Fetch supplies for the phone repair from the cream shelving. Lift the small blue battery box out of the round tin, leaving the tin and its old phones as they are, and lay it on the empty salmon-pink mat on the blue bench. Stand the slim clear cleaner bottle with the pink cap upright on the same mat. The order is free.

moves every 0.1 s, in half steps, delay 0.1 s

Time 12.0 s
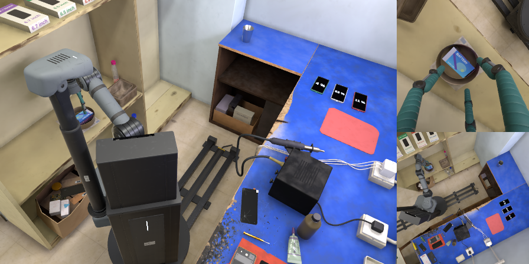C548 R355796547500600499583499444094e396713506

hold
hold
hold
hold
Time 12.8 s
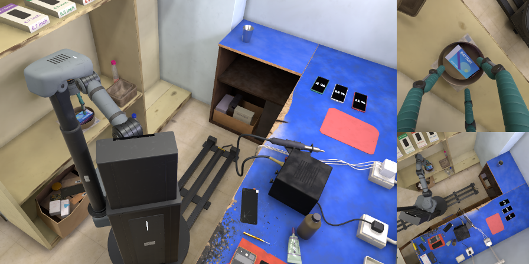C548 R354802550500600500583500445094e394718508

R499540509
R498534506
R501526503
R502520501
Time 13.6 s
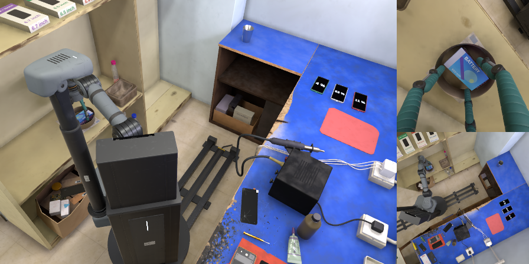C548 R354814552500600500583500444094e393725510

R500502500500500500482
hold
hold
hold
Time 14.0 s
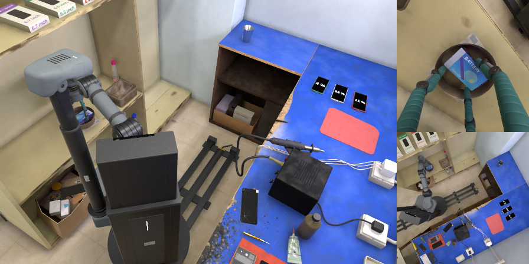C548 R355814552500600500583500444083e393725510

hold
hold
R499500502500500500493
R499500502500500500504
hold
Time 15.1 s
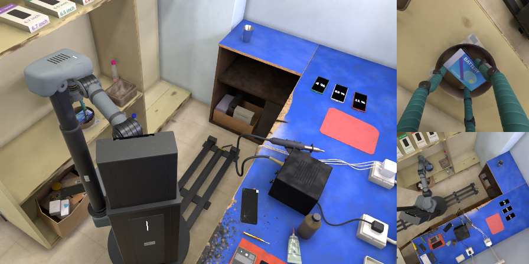C548 R354813552500600500583500444081e393724510

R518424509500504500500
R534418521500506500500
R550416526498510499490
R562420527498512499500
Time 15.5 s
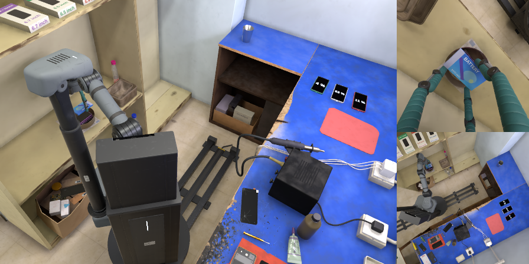C548 R358796555499600501582501442083e397716510

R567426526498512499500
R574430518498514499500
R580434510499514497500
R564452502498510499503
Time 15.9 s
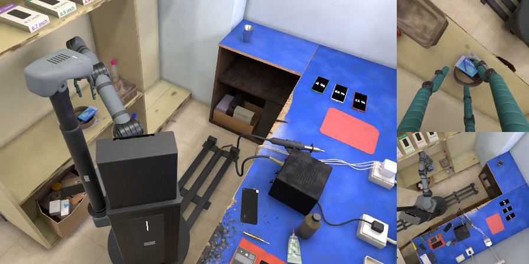C548 R373779561499600500575501434073e406707512

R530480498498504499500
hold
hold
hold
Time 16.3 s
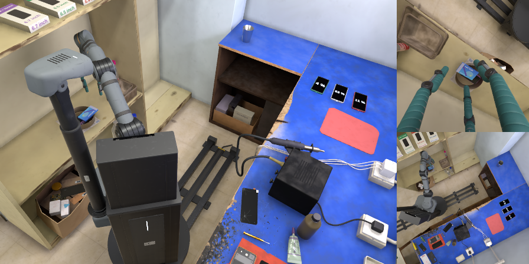C548 R381773561500600500573500431076e412702511

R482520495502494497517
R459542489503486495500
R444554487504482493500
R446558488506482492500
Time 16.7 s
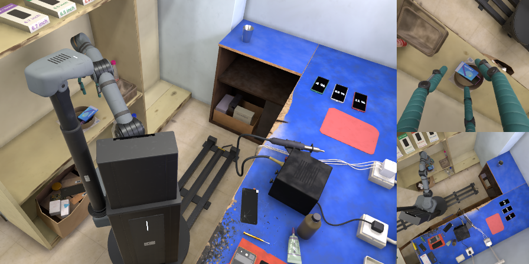C548 R377777560502600501576499435086e409704510

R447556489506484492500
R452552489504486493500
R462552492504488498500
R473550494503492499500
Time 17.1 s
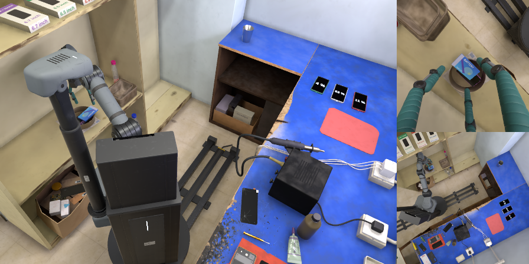C548 R366790557508600505583496445093e398712508

R484548499501496498500
R487542498
R494526498
hold
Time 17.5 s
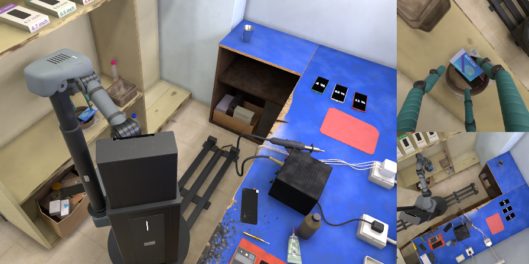C548 R361800556509599506585495448093e394718508

hold
hold
R502514501
R502530501501500503500
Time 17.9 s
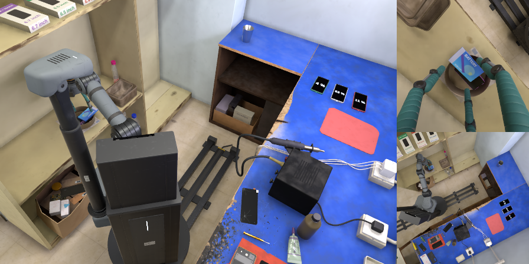C548 R361801556509599506585496448093e394718508

R502534501
R502528501
R502524501
R502524501
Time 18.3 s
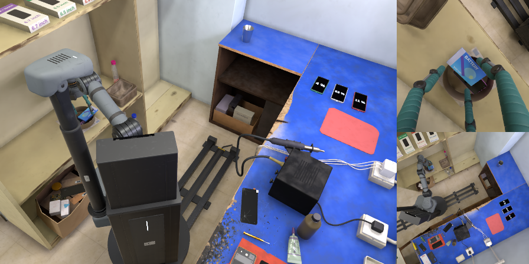C548 R361808556508600507585497448093e394720509

R502520501
R501516503
R501510503
hold
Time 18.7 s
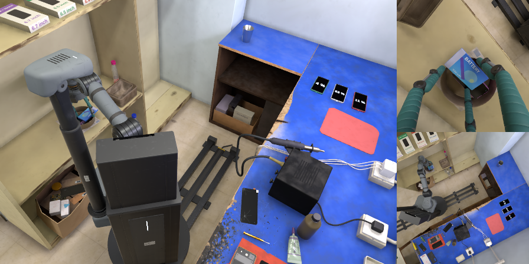C548 R362812556508600506586497448093e394722510

R500504500
hold
R500504500500500500479
hold
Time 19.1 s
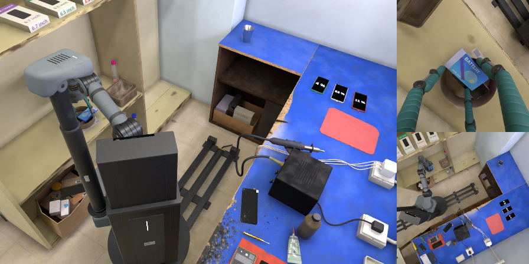C548 R362812556508600506586497448093e394722510

hold
hold
hold
hold
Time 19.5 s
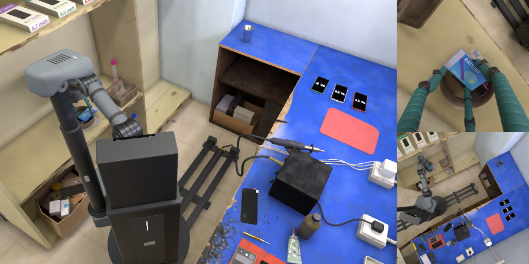C548 R362812556508599506585496448082e394722510

hold
hold
R498486503501500503500
R499464504499500504500
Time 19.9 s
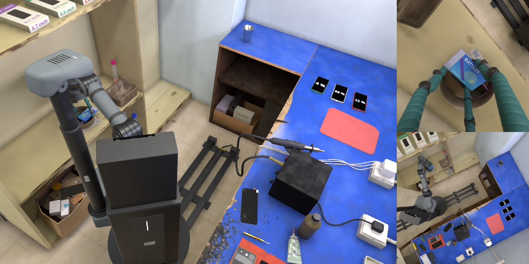C548 R362812556508599506585496448081e394722510

R507442504498500506500
R513428506496502507500
R526422512493506507500
R540420519494510506500
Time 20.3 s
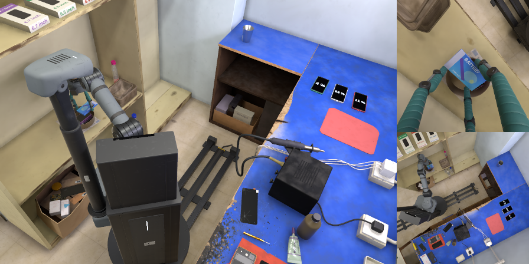C548 R364798558503600504585499447081e398715510

R552422523495514504500
R559426520495514504500
R565430514498514503500
R571432509500514500500
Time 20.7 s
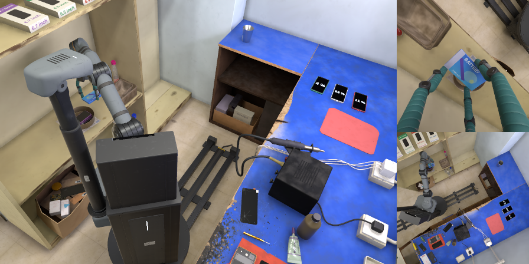C548 R375781562499600501579501439081e407709512

R574436497498514499500
R578444485498516499500
R580450474498516499500
R580452467498514499500
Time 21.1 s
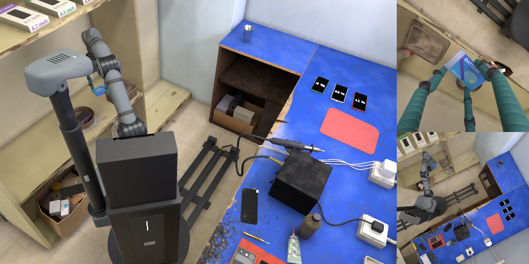C548 R392768561499600501572502430081e419696509

R579458464497514498500
R578462463497514498500
R570466463498514499500
R558472467498512499500
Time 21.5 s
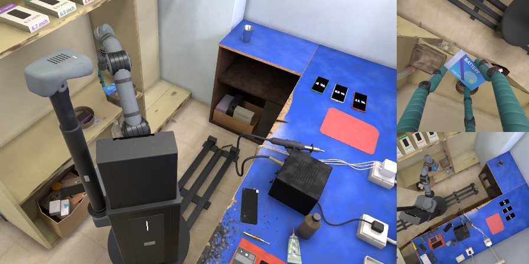C548 R409758554499600501564502423081e432684500

R534486482
hold
hold
R498500499
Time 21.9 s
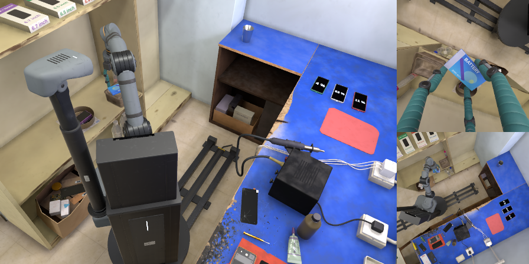C548 R416756550499600500561501420081e438680495

R500498500500502500500
R500500500 B501499497
B504497491
B507494485
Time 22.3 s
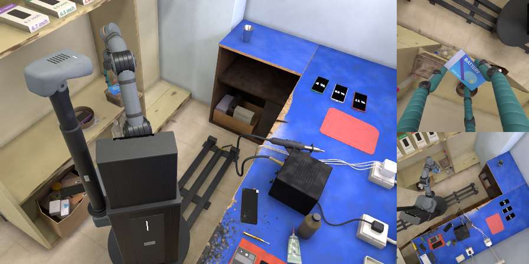C548 R417756551500600500559501420081e438680496

B509492479
B512490472
B515487466
B519485461
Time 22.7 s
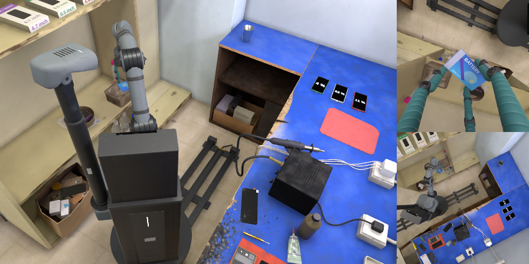C548 R430756559499600500553501415081e446680501

B523483456
B527481451
B531480446
B535479441
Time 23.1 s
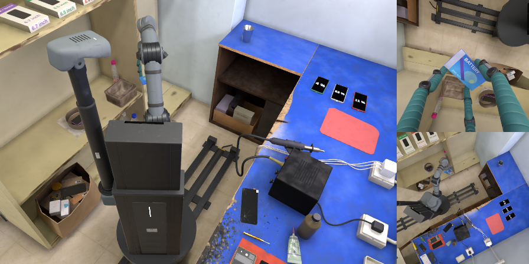C548 R458756574499600501541501409081e464680514

B540479436
B546479432
B551479429
B555480427
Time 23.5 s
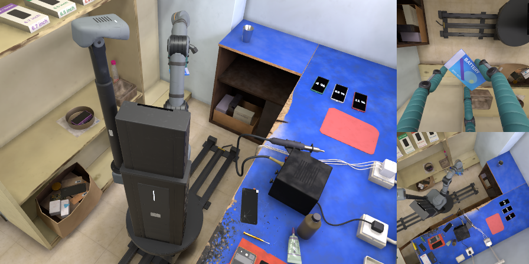C548 R498756592499600501522501402081e491680531

B559482424
B563486421
B567490419
B570492418
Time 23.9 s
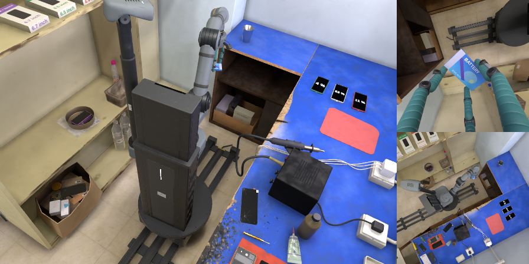C548 R546756609499600501498501400081e525680550

B571497417
B571502417
B571506417
B570511418
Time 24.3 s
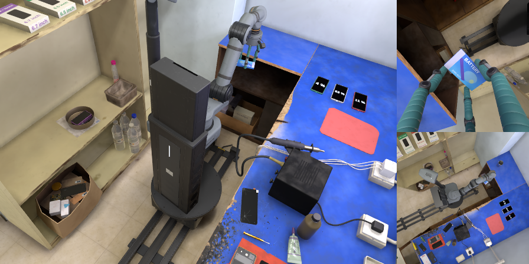C548 R596756619500600501472501404081e561680566

B568515418
B565519420
B561522422
B557525424
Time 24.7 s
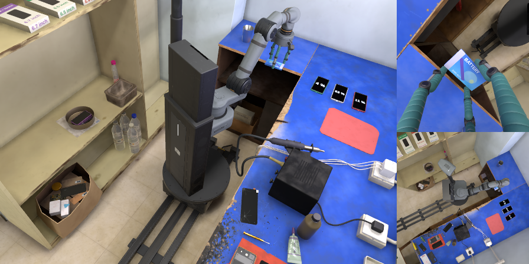C548 R639756621500600501449501414081e593680578

B552527427
B547527431
R500498500498500499500 B541527434
B536527438
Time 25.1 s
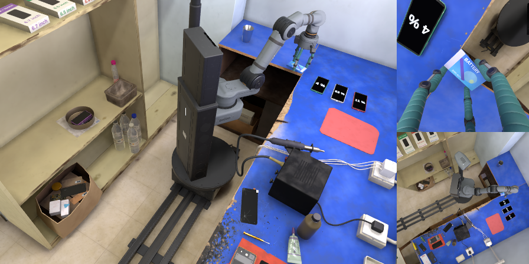C548 R670756616500600501431500427081e618680584

B532526443
B527525447
B523523452
B519520457
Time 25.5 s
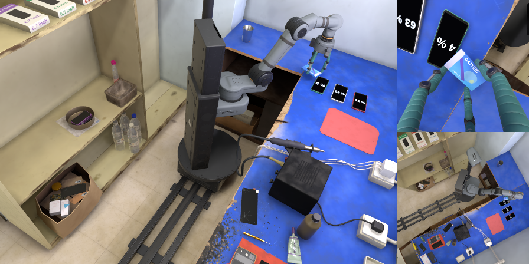C548 R689756608500600500420500440081e633681586

B515517463
R498500499 B512515469
B509512475
B507509481
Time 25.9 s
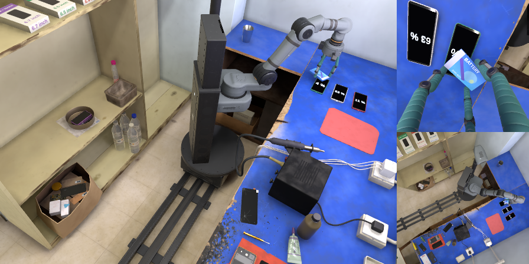C548 R698756600500600500414500449081e640680585

B505506487
B502504493
hold
hold
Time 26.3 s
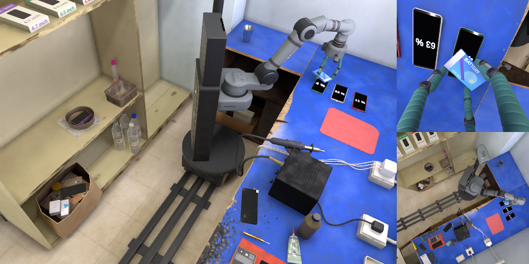C548 R700756598500600500412500452081e643680584

hold
hold
hold
hold
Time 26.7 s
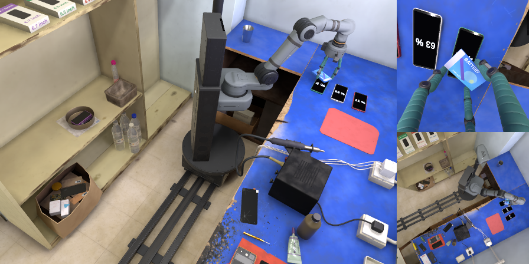C548 R700756598500600500412500452081e643680584

R502502465500504500500
R502506429500510500500
R500510406500514500500
R497512400500514500500
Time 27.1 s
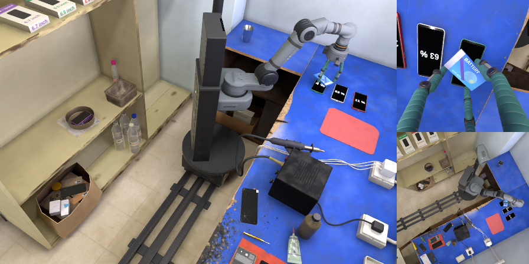C548 R700757588500600500410500457081e642680580

R500508399499514502500
R507498396499514502500
R512492400498512499500
R513488401498512499500
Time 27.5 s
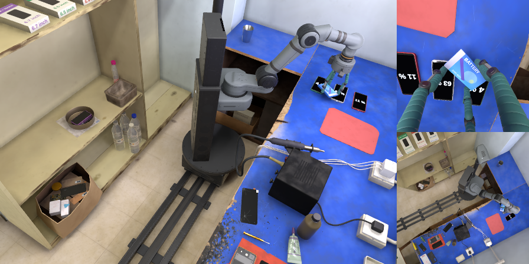C548 R701758565500600500406500467081e642680569

R516486400500512500500
R517486399500512500500
R517486399498510499500
R517488403498510499500
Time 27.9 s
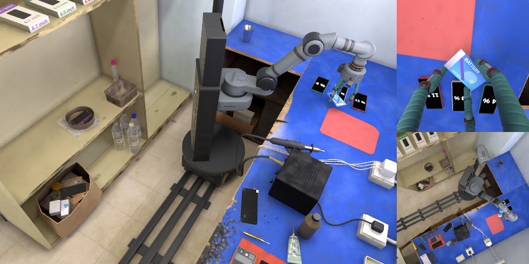C548 R705754543500600500403500475081e647683557

R517492410498510499500
R517498417500510500500
R515506431500508500500
R513516444
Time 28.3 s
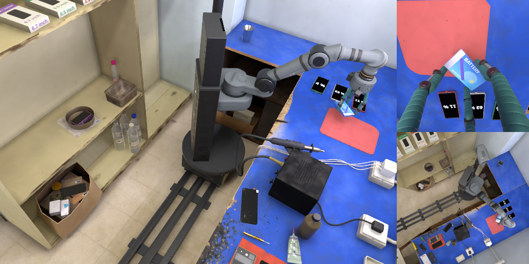C548 R709753524500600500402500482081e654692545

R510526463498504499500
R506534480
R503534492
R501528496
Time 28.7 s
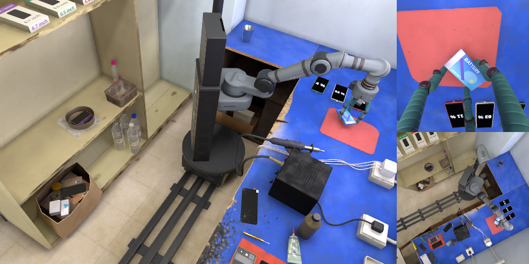C548 R710760517500600500401500485081e657697539

R500514500
hold
hold
R500500500
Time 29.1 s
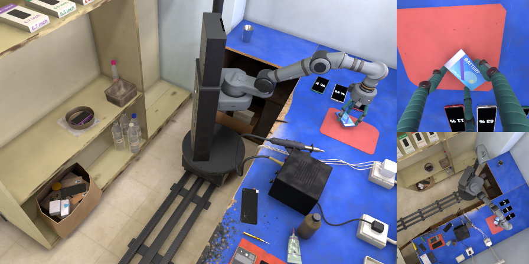C548 R710762516500600499401500485081e656696539

hold
R500504500
R500508500
R500510500
R500510500
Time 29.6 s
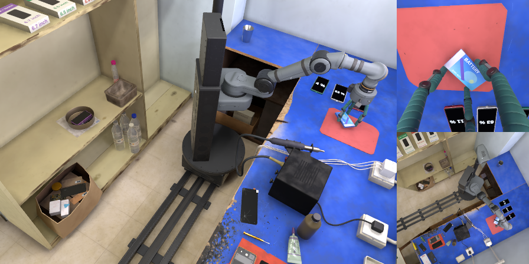C548 R710763516500600499401500485081e656696539

R500510500
R500510500
R500508500
R500508500
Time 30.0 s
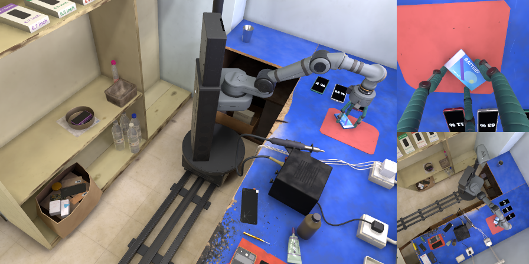C548 R710766516500600499401500485081e656695539

R500500500
hold
hold
hold
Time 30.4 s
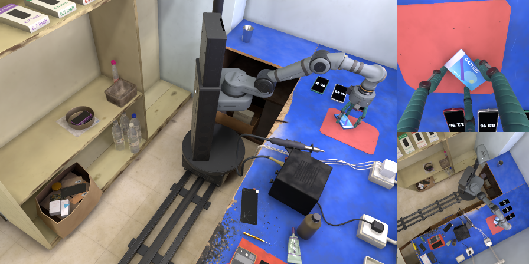C548 R710766516500600500401500485081e656695539

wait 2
R500500500500500500517
R500496500
R499476502
R498456503498500499500
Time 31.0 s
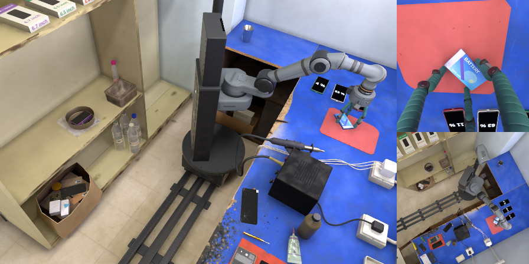C548 R710766516500600500401500485087e656695539

R492450512493498500500
R488452521487494498500
R483462537481490497500
R475472548473488497500
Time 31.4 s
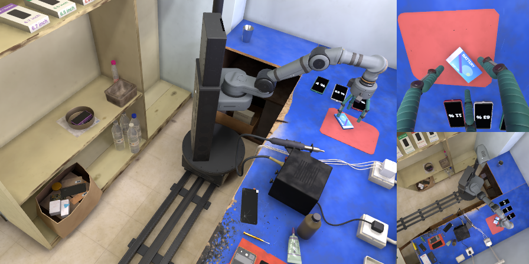C548 R709756519502600494402501482098e653691543

R471480555470488494500
R468484555471488493478
R461488558471490493500
R456492562473490494500
